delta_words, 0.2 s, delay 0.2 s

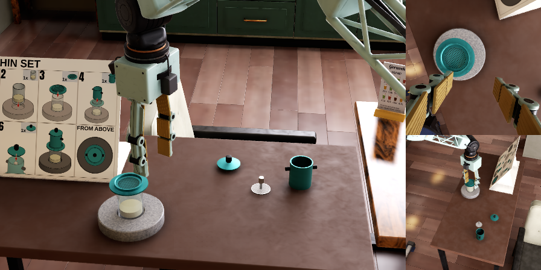R -118 773 1201, 0 100 1, 51 0 86, 80. Camera 938, -1 52 86, 100 1 0

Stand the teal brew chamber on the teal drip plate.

R right 95 away 33 ccw 9
